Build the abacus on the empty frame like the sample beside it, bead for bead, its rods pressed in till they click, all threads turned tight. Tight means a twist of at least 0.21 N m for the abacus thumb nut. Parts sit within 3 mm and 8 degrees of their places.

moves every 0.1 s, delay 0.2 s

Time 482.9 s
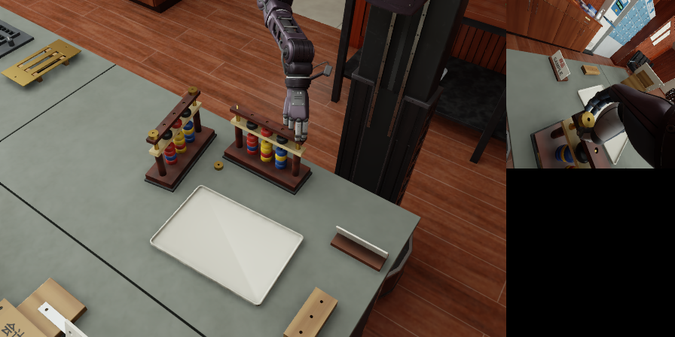C549 R530717470500600500499500400029t513519604i520560605m505561606r492535551l481534546e516672558

R501500499500482500500r500500502
R500500499500483500500
R500500499501480500500r500500502l500500501
R501500500501468500500
R501500499501457499500
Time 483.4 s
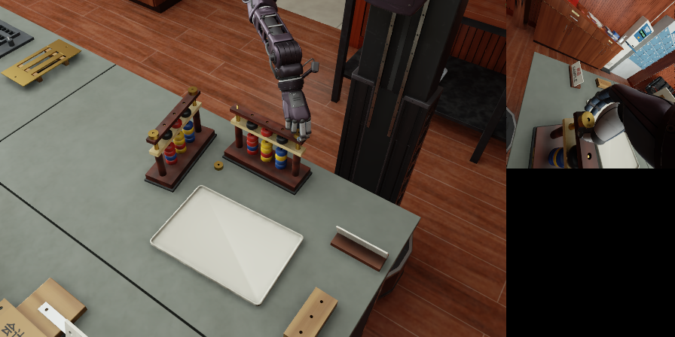C549 R530718470499600500531500405029t513519604i520560605m505560606r492534554l482532549e505666555

R500500498500450499500e477484467
R500500499500447499500l500500501
R501499499500443499500
R502499499501441500500t500504500i500496500m500496500e494493448
R503499498501440500500i500497500m500497499l500501500e492483440
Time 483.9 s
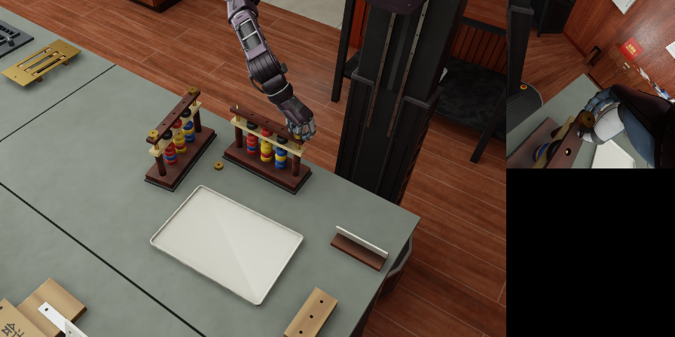C549 R530718470500600500591500458029t513519604i520560605m505560606r492534555l482532550e493658541

R501499499501451500500i500496500m500496500e493481448
R500499499501492500500t500506499i500497499m500497499
R502500501500533500500t500512497i499495498m500495498r500500498l501500498
R502500503500555501500t501517495i498492498m500493497
R501499502500560501500r500500498
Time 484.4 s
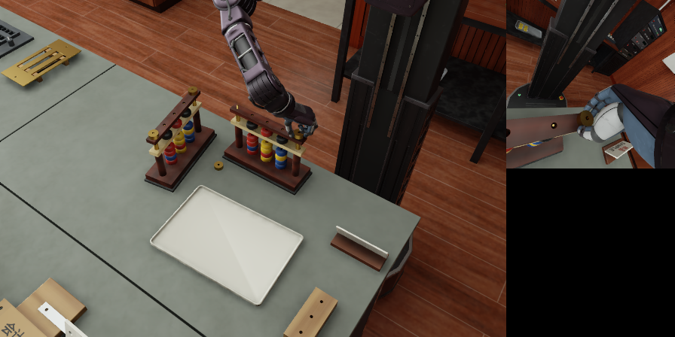C549 R530718469500600501599500516022t513521604i520557605m505556605r492534555l482533550e490652520

R502499501500558500500t504516495i499492498m500491497r500500498l501500498
R503499500499555500500i499491498r500500498
R503499500499552500500t504514496r500500498l500500498
R503499500499550500500i499493498r500500498l500500498
R503499500499552500500t503512497i499494498m500493498r500500498l500500498
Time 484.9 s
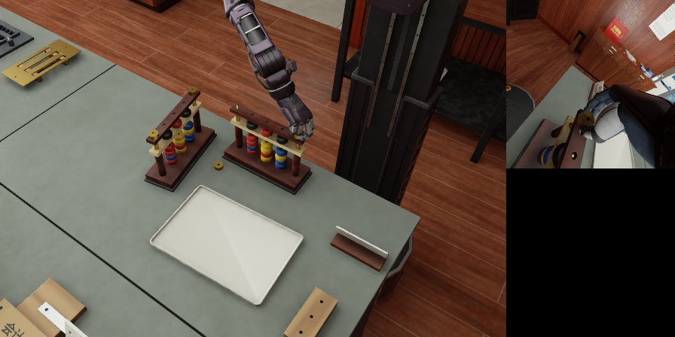C549 R530718470499600501565501424020t512523604i520556605m505556605r492534552l483533547e490652542

R503499500499554501500t503510497i499495498m500494498r500500498
R503499500500557501500t504508498i499496499m500495498r500500498l500500498
R503499500500557501500t504507498i499497499m500495498r500500498
R502499500500549501500t503508498i499496499r500501498l500501499
R502499499499539501500t502509498i499495499m499493498e557528495
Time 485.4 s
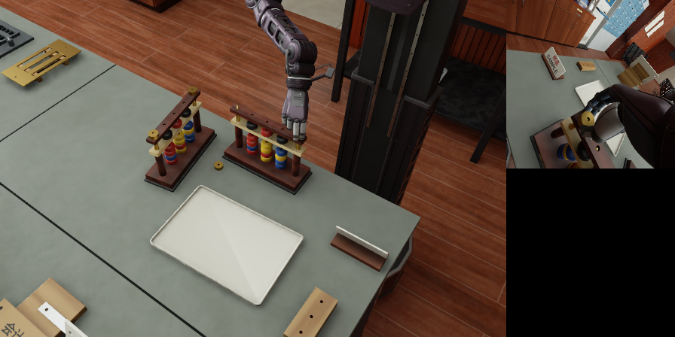C549 R530718470501600501476501403021t513523604i520556605m505557605r492534549l482533544e508668555

R502499498499531501500e578527496
R502499500501503501500t501503499i500498499m500498499e557514506
R501500502501472501500t501500500i500502500m501502500r500499501l500499500e497494514
R501500501500465501500t500497500i500503500m501503500
R499500501500473500500i500503500
